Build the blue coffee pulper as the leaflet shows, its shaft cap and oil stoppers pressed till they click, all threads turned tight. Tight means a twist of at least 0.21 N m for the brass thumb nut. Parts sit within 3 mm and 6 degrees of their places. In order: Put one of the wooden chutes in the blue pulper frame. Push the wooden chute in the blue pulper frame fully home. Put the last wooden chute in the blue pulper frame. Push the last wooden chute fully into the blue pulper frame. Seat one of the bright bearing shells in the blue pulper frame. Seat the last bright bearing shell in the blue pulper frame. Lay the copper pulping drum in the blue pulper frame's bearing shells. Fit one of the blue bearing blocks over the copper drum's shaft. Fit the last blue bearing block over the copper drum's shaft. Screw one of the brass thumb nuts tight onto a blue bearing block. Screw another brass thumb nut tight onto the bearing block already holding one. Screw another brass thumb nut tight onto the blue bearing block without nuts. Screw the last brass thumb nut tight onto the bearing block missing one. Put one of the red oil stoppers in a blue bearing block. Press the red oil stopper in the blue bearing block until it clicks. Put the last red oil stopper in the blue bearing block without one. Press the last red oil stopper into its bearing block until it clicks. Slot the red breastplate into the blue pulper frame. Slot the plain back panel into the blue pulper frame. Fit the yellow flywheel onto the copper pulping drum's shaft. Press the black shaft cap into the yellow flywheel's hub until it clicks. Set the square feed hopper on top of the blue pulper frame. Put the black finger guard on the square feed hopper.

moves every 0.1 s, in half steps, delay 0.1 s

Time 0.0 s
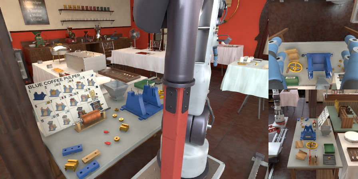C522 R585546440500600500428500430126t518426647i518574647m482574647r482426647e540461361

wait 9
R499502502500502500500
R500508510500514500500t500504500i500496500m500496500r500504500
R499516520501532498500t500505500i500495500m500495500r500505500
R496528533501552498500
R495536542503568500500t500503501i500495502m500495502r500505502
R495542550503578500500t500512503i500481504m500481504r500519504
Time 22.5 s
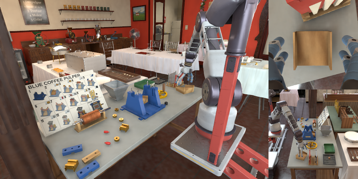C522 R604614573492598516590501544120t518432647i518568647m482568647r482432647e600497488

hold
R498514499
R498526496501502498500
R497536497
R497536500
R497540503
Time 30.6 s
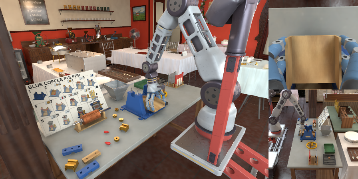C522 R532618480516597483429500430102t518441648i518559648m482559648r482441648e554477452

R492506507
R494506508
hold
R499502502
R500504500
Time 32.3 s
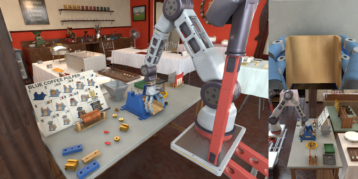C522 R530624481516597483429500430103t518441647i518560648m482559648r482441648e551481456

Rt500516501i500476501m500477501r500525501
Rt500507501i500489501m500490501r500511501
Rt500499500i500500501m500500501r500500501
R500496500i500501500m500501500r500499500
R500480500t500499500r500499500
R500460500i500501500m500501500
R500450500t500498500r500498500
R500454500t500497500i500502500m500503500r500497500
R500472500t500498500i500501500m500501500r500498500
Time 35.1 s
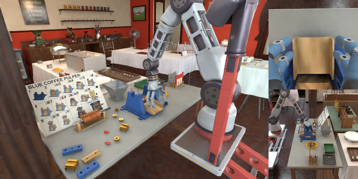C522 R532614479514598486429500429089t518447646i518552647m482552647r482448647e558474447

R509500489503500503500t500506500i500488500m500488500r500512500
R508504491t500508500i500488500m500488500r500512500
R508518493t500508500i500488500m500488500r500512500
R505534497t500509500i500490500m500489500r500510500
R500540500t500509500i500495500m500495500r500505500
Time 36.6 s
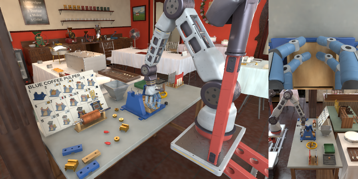C522 R528623483512598488429500429029t518475646i518520645m482518644r482482644e551480455

Rm500516503r500483503
Rm500516503r500484503
Rm500517503r500484503
Rr500484503
R497500503m500518503r500483503
R500480500m500519503
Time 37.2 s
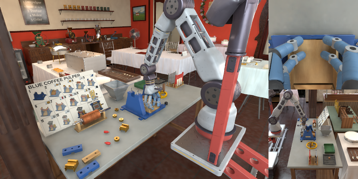C522 R527622484512599488429500429039t518472647i518527647m482524646r482474646e551480455

R499464482501508498500m500519502r500484502
R493452451504520498500r500487501
R482464421506534499500m500500499r500506499
R469482398510546500500m500497499r500512498
R457500391510556500500m500490498r500513498
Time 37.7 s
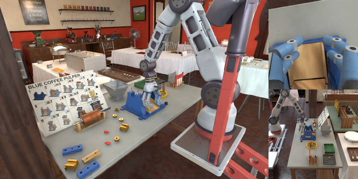C522 R524614473511599490419503442039t518472647i518527647m482540648r482462648e555474445

R444504391510560500500m500490499
R429506404509562502500
R413506417510562503500
R402506431509562505500
R393504442508562506500
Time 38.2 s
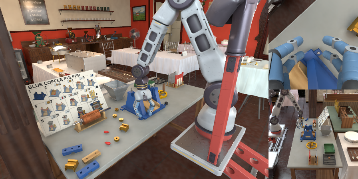C522 R510615451506600495401506485039t518472647i518528647m482529647r482472647e549472431

R393504455506560505500
R397506466506554505500
R412506475503542505500
R434502483502530504500
R460502489500520503500
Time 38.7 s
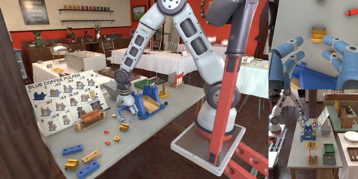C522 R483617439501600499406501535039t518472647i518528647m482528647r482472647e537477424

R481500495
hold
hold
hold
R503514500502500501500t500496500i500504500m500503500r500497500
R506526499t500494500i500506500m500506500r500494500
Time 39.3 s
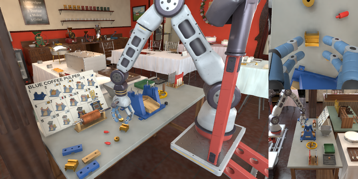C522 R480617438500600499408501540039t518472647i518528647m482528647r482472647e534478424

R506536499i500506500
R503534500
R501536498
R501536498
R500534500
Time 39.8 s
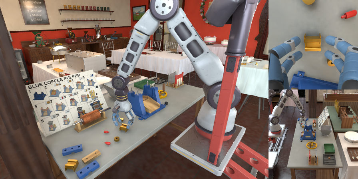C522 R480624438500600500409500540051t518466647i518533647m482534647r482466646e529482425

R500530500
R500518500
hold
hold
hold
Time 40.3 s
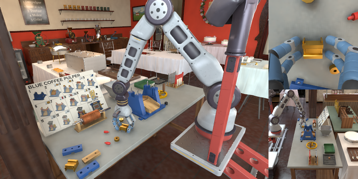C522 R481630438500600500409500540051t518466647i518534647m482534647r482466646e525485426

Rt500503500i500497500m500496500r500503500
Rt500507500i500493500m500493500r500507500
Rt500505500i500490500r500510500
Rt500505500i500495500m500495500r500505500
Rt500505500i500495500m500494500r500505500
Rt500503499i500497499m500496499r500503499
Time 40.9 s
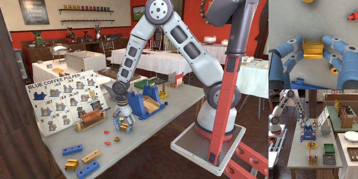C522 R481630438500600500409500540038t518473647i518526647m482527647r482473647e525485426

Rt500506498i500490497m500491497r500510497
Rt500510497i500484495m500485495r500516495
Rt500511497i500484495m500485495r500516495
R499486502
R499466502
R501436506500494500500
R504410514500484500500
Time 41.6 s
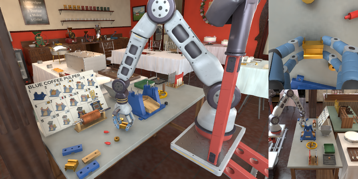C522 R480628438500600500409500540034t518475646i518525646m482525646r482475646e527484426

R508390522500472500500
R510380529500462500500
R509378533500456500500
R510376536500456500500
R511378537501456498500
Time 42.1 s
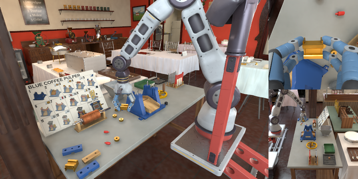C522 R483598444499600500401499512034t518475646i518525646m482525646r482475646e546472423

R513378538501454498500
R517390552500452497500
R523406573498448499500
R530442594500448500500
R534484607500450500500
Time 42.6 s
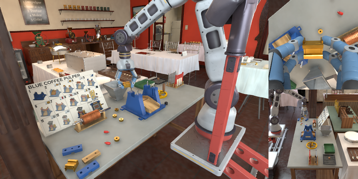C522 R487571458499600499404499471034t518475646i518525646m482525646r482475646e562466422

R535528610501452498500
R532560603501452498500
R529578585501456498500
R523588567500464500500
R515580543502476501500
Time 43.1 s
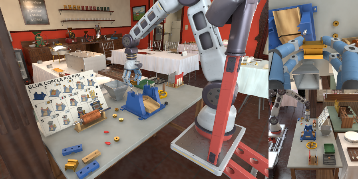C522 R495582483500600499423499436034t518475646i518525646m482525646r482475646e559469433

R506564521
R502542504
hold
hold
hold
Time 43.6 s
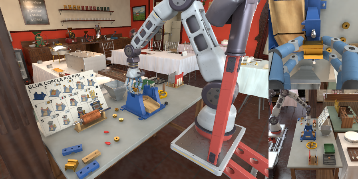C522 R496594487500600500428499430034t518475646i518525646m482525646r482475646e554473440

hold
R500500500
R501502498498498496500
R504504495497496495500
hold
R503502497
R500506500
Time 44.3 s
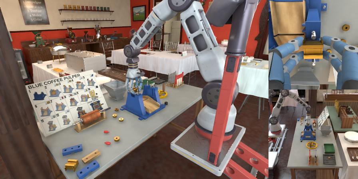C522 R497594486502600498430500429034t518475646i518525646m482525646r482475646e553473440

R500510500
R500512500
R500510500
R500510500
R500510500
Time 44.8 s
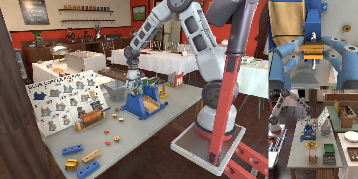C522 R497597486502600498430500429034t518475646i518525646m482525646r482475646e552474441

R500512500
R500512500
R501510498
R501510498
R500512500
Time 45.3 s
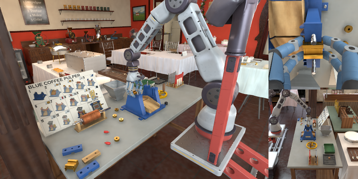C522 R497600486502600498430500429034t518475646i518525646m482525646r482475646e550475442

R500512500
R500510500
R500508500
R500506500
R500498500
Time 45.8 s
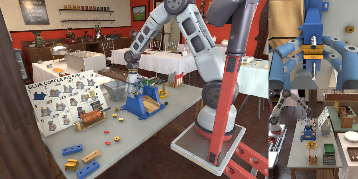C522 R497602486502600498430500429034t518475646i518525646m482525646r482475646e549476443

hold
hold
R500500500
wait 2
Rt500508498i500488497m500490498r500511497
Rt500503499i500496499m500496499r500504499
Rt500499500i500501500m500501500r500499500
R500502500
Rt500499500i500501500r500499500
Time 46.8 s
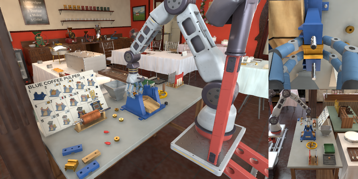C522 R497602486502600498430500429036t518474646i518526646m482526646r482474646e549476443

Rt500499500m500501500
Rt500497500i500503500m500503500r500497500
R500500500t500495500i500505500m500506500r500494500
Ri500505500r500495500
hold
R500488500t500498500i500503500m500502500r500498500
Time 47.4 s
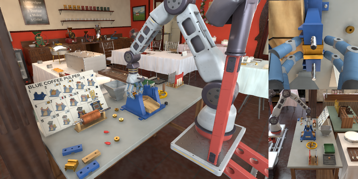C522 R497602486502600498430500429047t518468646i518531646m482532646r482468646e549476443

R500464500t500498500m500502500
R498434496498502499500i500502500
R492410488500504497500
R475408464500508497500
R454424430501514496500
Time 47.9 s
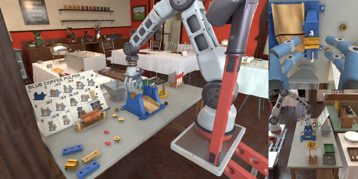C522 R496588485503600498428501430051t518466646i518533646m482534646r482467646e554472439

R437444406501520496500
R432450396501522496500
R432454396499522494500
R432460394499520494500
R430470392499522494500
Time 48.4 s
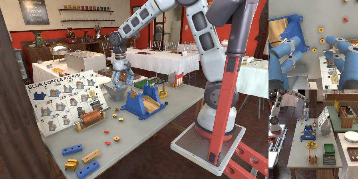C522 R481574461507600499418505444051t518466646i518534646m482534646r482467646e554469427

R429478391501522496500
R427488390501522496500
R428494388501520496500
R428500388501522496500
R427502390501522496500
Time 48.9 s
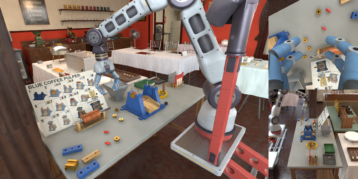C522 R465570436510599499410509458051t518466646i518534646m482534646r482467646e544472418

R427512390501522496500
R429526391501522496500
R435546396501522496500
R439564404501522496500
R444582414503522497500
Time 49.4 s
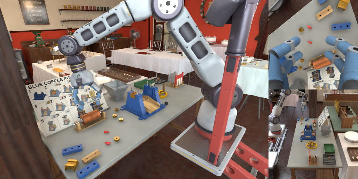C522 R446576406515599498403514478051t518466646i518534646m482534646r482467646e528482409

R449594420504522495500
R452598425504522495500
R454600427503522497500
R455598428503520497500
R457592432503518497500
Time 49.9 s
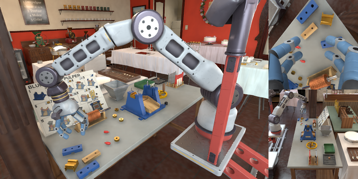C522 R434600386519598498402519498051t518466646i518534646m482534646r482467646e509499399

R463578444503516497500
R473556457501512498500
R484536475500508500500
R494516488
hold
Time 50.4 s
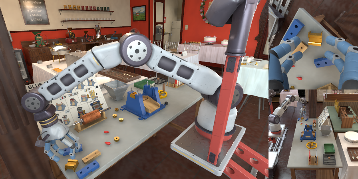C522 R427615374522598498403522509051t518466646i518534646m482534646r482467646e499516392

hold
R499500502
R499502502
R497512503
R499524504
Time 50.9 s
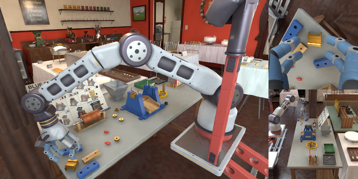C522 R427615374521598498403521509051t518466646i518534646m482534646r482467646e499517392

R499532504501500498500
R503534503
R504536501
R507534501
R507534498
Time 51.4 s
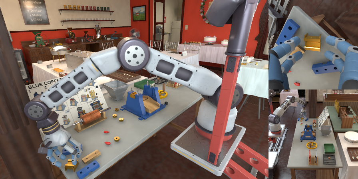C522 R427623375522598498403522509051t518466646i518534646m482534646r482467646e497520392

R507528498
R506518499
R502506501
hold
hold
hold
